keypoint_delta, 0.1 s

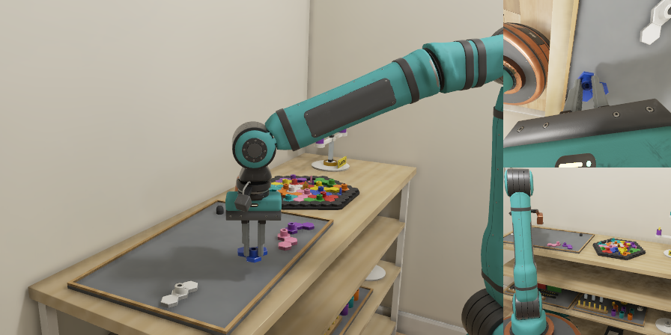R 5 434 944, 0 100 0, -100 0 1, 18. Camera 511, 0 26 97, 100 0 0

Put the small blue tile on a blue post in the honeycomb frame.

R511492524483500500518499499
